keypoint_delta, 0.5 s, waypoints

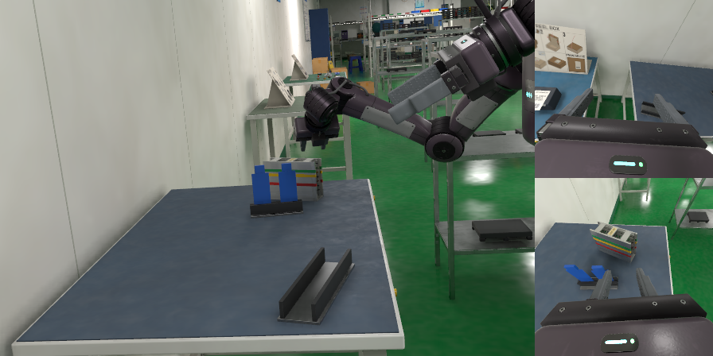R 99 303 1636, -8 62 78, 100 0 10, 44. L 165 102 800, -85 49 19, 18 -6 98, 110. Base. Camera 502, -2 23 97, 100 8 0

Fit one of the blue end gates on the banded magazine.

R498501501501500499501500499 L498500501500502499500501499 B593502469
